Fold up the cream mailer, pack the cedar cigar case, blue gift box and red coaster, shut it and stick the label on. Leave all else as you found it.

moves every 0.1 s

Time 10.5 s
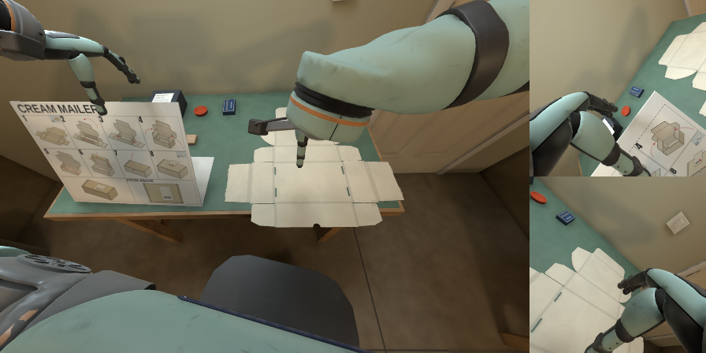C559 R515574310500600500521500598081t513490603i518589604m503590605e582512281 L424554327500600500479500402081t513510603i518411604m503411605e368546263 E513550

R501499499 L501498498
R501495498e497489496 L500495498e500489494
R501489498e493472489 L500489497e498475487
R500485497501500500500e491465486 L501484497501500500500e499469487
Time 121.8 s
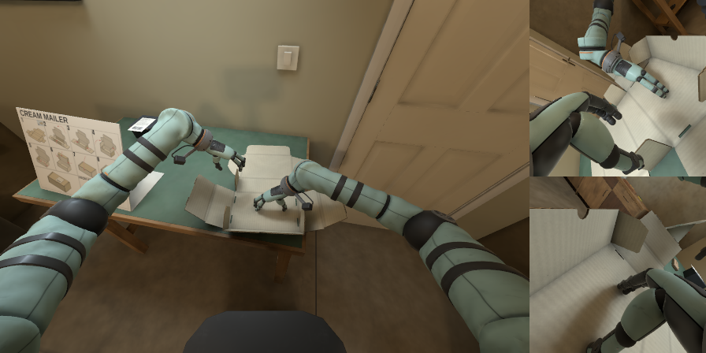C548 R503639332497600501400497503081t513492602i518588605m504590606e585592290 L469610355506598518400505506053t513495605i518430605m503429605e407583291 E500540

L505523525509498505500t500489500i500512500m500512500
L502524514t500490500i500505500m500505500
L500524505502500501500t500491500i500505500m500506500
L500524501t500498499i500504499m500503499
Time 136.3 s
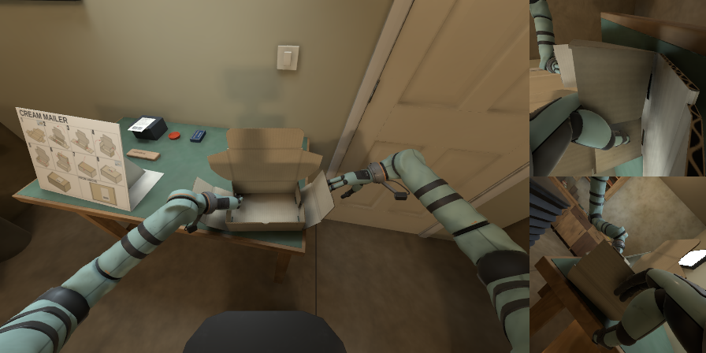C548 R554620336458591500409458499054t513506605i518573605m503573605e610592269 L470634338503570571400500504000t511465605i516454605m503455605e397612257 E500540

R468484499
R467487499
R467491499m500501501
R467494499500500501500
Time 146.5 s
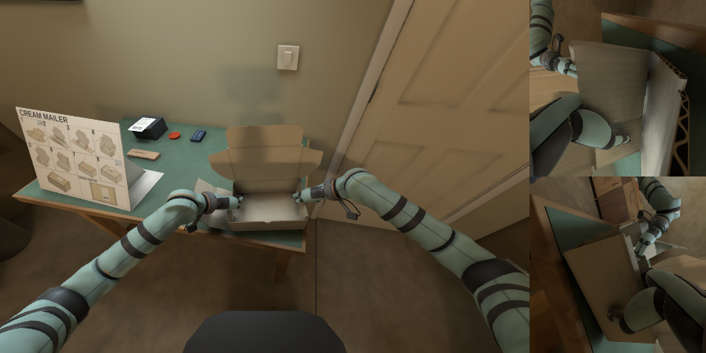C548 R530631336487590542401489493005t512536601i519554605m504554605e607598268 L471634338503570572400500504000t512465605i518454605m503455606e397612257 E500540

R502498499500497507500
R502498499500497507500
R501498500500497507500
R501498500500497506500
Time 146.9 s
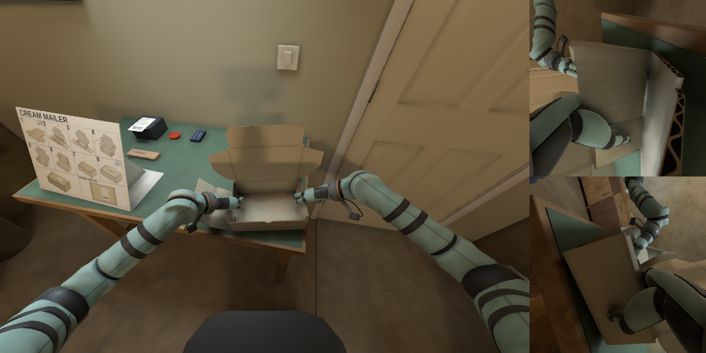C548 R531631336477588541403480489005t511536601i519553605m504554605e607600266 L471634338503570572400500504000t512465605i518454605m503455606e397612257 E500540

R501497499500497506500
hold
hold
R500499498t503519491i498484494m500494497
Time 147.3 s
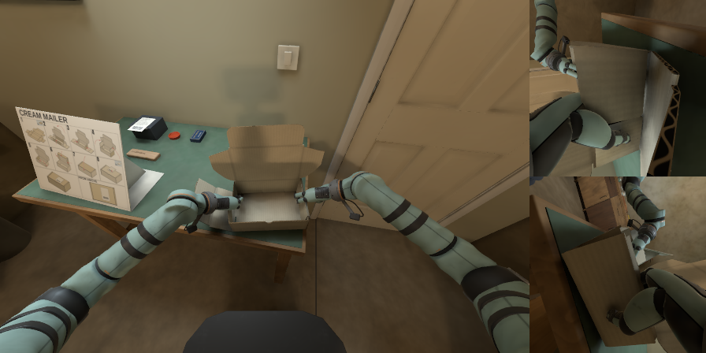C548 R531631336475588541403478489006t511535601i519552605m504553605e607600265 L471634338503570571400500504000t512465605i518454605m503455606e397612257 E500540

R500501498t503515493i498487495m500495497
R499502498t503512495i499489496m500496498
R499502497500498502500t502511496i499490497m500497498
R498502497500498501500t502509496i500491497
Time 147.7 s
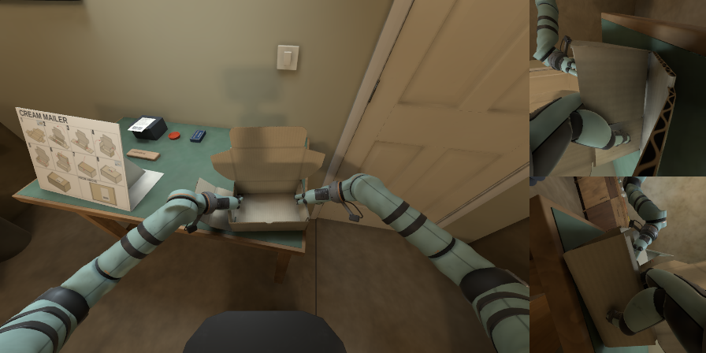C548 R531633336474588540403477488007t511533602i518553605m503553605e606601264 L471634338503570571400500504000t512465605i518454605m503454606e397612257 E500540

R498502498t502509497i499492498m500498499
Rt502508497 Lt509479491m501507497
hold
Rt502508497i500493497
Ri500493498m500499500
R499501499t502507498
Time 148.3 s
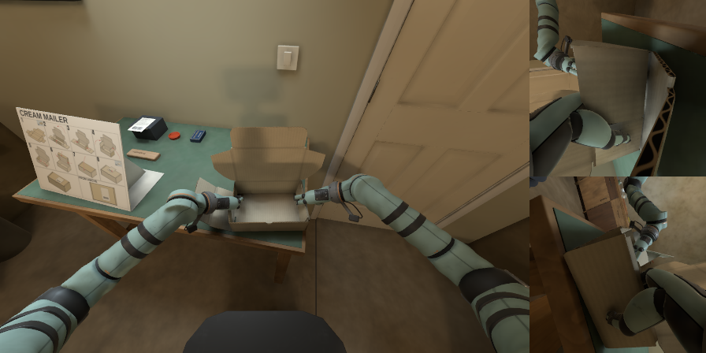C548 R530633336473588540404477487008t511533602i517553605m503554605e606602265 L471634338503570572400500504000t513465605i518455605m503454606e397612257 E500540

R499503499
R498506499t502508498i500493498
R498509499t502507498
R499510499500499500500
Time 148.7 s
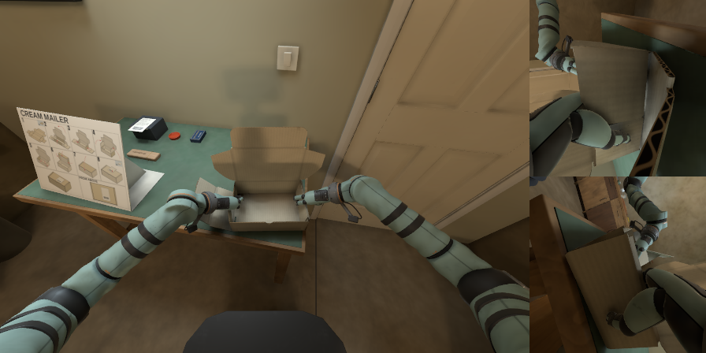C548 R530634336473587540404476487008t510532602i517553605m503553605e606602265 L471634339503570572400500504000t513465605i518455605m503454606e397612258 E500540

R499510500t504506498i500492497m500497498
R499511500
R499511500
R500511500
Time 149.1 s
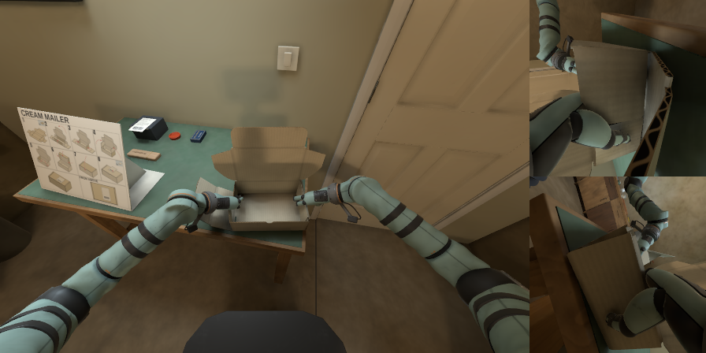C548 R530635336473588540404476487008t510531602i517551604m503552603e605603265 L471634339503570572400500504000t513465605i518455605m503454606e398612258 E500540

R500511500
R500512500
hold
hold
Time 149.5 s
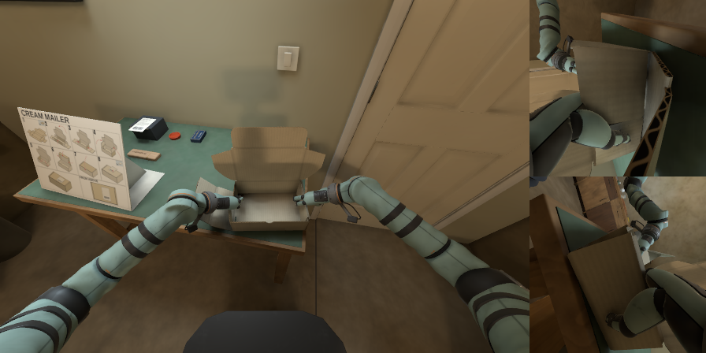C548 R530635336473588539404476488008t510531602i517550604m503551603e605603265 L471634339503570572400500504000t513465605i518455605m503454606e398612258 E500540

R501500500501500500500t505515494i500489496m501497499
R502500499502499500500t506524489i499484493m501494498
R501501499502499500500i499483493
R502500499t505524489m500494498
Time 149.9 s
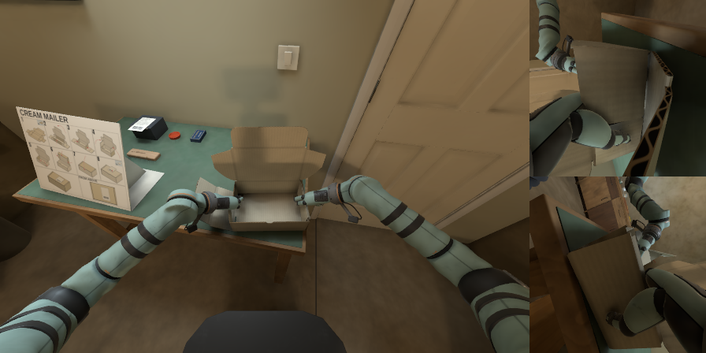C548 R531635335475588540403478488005t510532602i515549604m504550603e606602265 L471634338503570572400500504000t513465605i518455605m503454606e398612257 E500540

R502498499m500495498 Li499512495m500508496
R502497499502499501500
R502497500502499501500
R502496500
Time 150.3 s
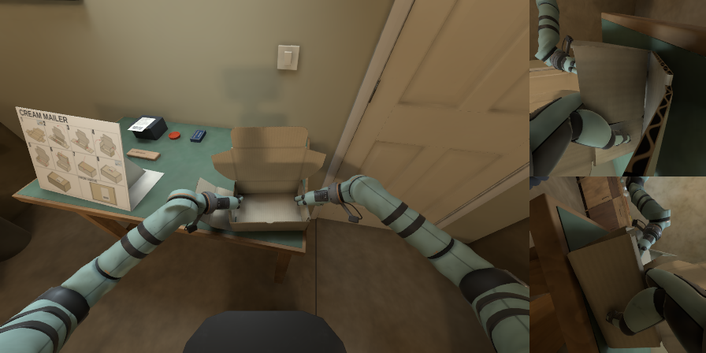C548 R531635335475588540403478488004t511533602i515549604m504550604e606602264 L471633338503570572400500504000t513465605i518455605m502454606e398612257 E500540

R502495499501499501500
R502495499
R502496499501499501500
hold
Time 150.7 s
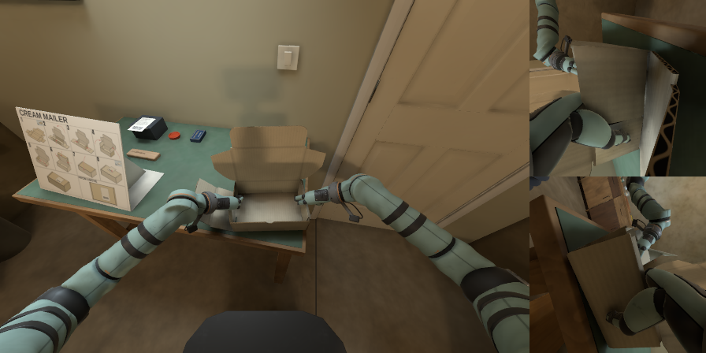C548 R531634335476588540403479488004t511533602i515549604m504550604e607601264 L471634338503570572400501504000t513464605i518454605m502454606e398612257 E500540

hold
R502498500t504519491i502487494m500496498
R502498501501499503500t503515494i502489496m500497499
R502498500t502513495i501491497m500498499
Rt502511496i499493497m500499499
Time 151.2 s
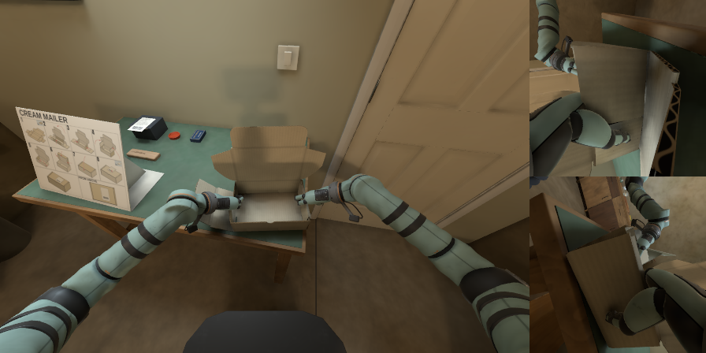C548 R531634336475588541403478488005t511532603i518549604m504550604e606601264 L471634338503570571400501504000t513464605i518454605m502454606e398612257 E500540

R502498499t502510496i499493497
Rt501509497
Rt501508497i500493498
R502501499m500498499
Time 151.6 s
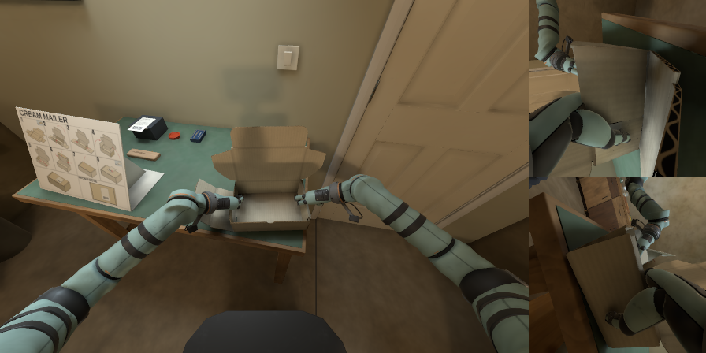C548 R531634336475588541403478488007t511532603i518550604m504551604e606602264 L471634338503570572400501504000t513464605i518454605m502454606e398612257 E500540

R502504499t501508497i500494498m500499499
R501505499
R501507499t501507498
R501509499
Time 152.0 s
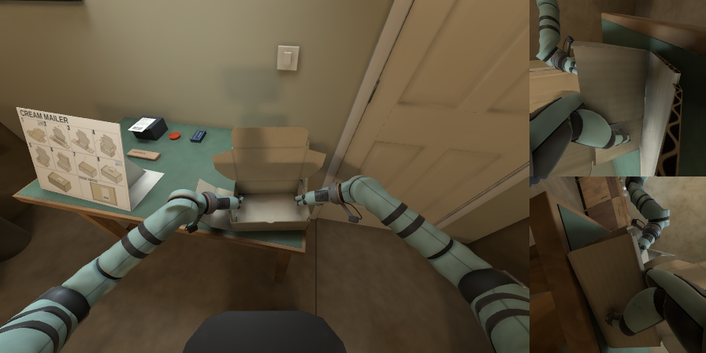C548 R531635336474588541403477488007t510532603i518550604m504551603e606602265 L471634338503570572400500504000t513464605i519454605m502454606e398612258 E500540

R501511499t504508498m500499500
R502512499
R502512500
hold
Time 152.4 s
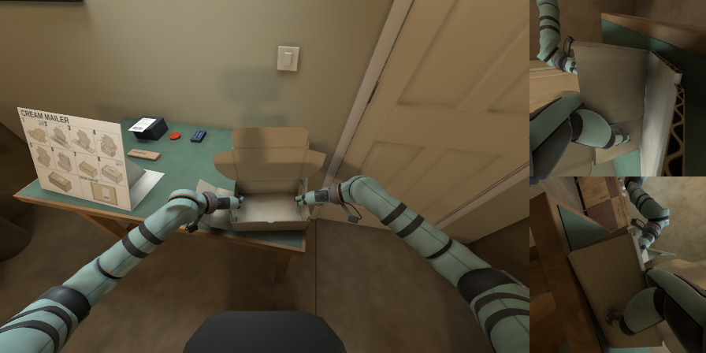C548 R531636337475588540403477489006t510532603i518549604m504551604e606602265 L471634339503570572400501504000t513464605i519454605m502454606e398612258 E500540

R501512500
hold
hold
R501501500501499500500t505515494i499490496m500497499 Lt508480491i498513494m502510495
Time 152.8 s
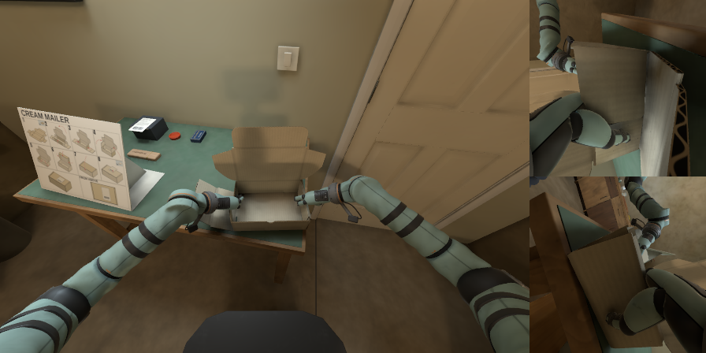C548 R531636337475588540403477489006t510532603i518549604m504551604e606602266 L471634339503570572400500504000t513464605i519454605m502454606e398612258 E500540

R502501498502499500500t506523488i499484493m500494497
R502501498504498502500t506523488
R502500498t506524488i499483492m500493497
R502499498
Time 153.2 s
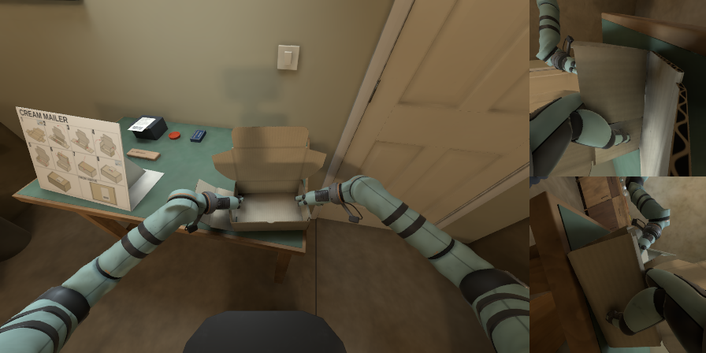C548 R531635336475588541403478488004t511533602i519549604m504550603e606602264 L471634338504570571400501504000t513464605i517454605m505454606e398612257 E500540

R503498498
R503497498
R503497498
R503496498501498501500
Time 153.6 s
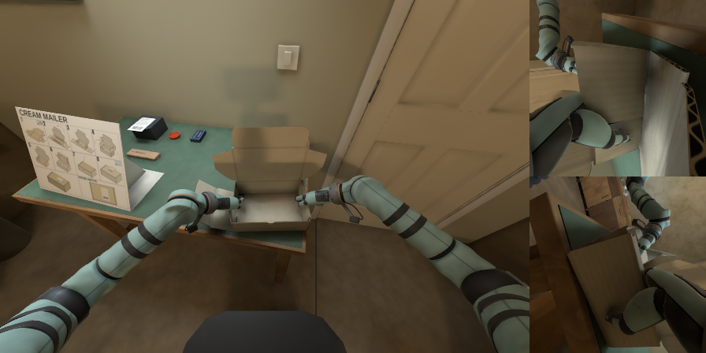C548 R532635335475588541403478488004t511533603i519549604m504550604e607602264 L471633338504570571400501504000t513464605i517454605m505454606e398612257 E500540

R503495498
hold
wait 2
Rt503520491i498486494m500495498
R503498500500499503500t502516493i498488496m500497499
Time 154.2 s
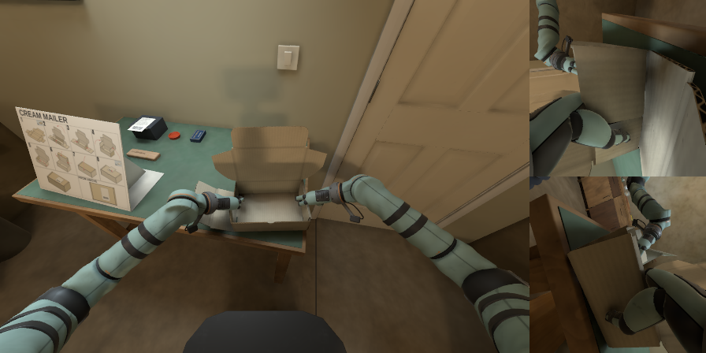C548 R532634335476588541403479488004t511533603i519549604m504550604e607601264 L471634338504570571400501505000t513463605i517453605m505453606e398612257 E500540

Rt502514494i498490496
Rt502512495i499491497m500498499
R502497498501498502500t502511496
Rt502510496i499492497
Ri499493497m500498499
R503500499t501509497 Lt508482491m499511494
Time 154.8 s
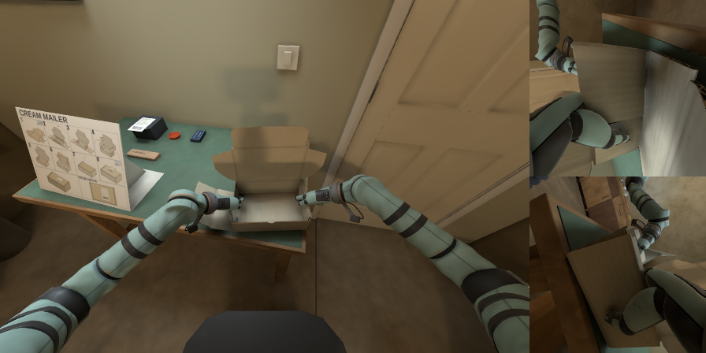C548 R532634336475588541403478488006t511532603i518549604m504550604e607601264 L471634338504570571400501505000t513463605i517453605m505453606e398612257 E500540

R503503499m500499499
R502505499i500493498
R502506499 Lt508482492m502510495
R502509499
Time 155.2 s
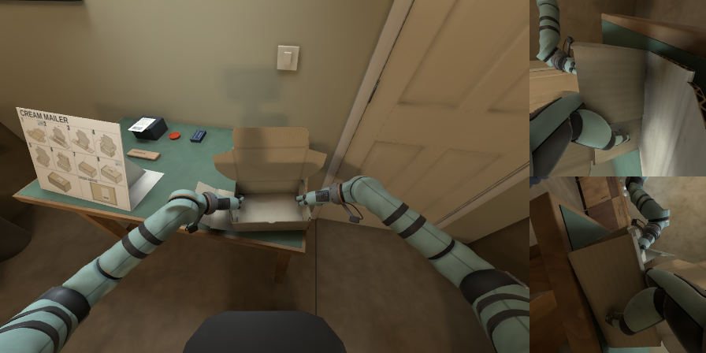C548 R532635336475588541403478488006t510532603i518549604m504550604e606602264 L471634338504570571400501505000t513463604i517453605m501453606e398612258 E500540

R502511499t504509497m500499500
R502512499
R502512499
hold
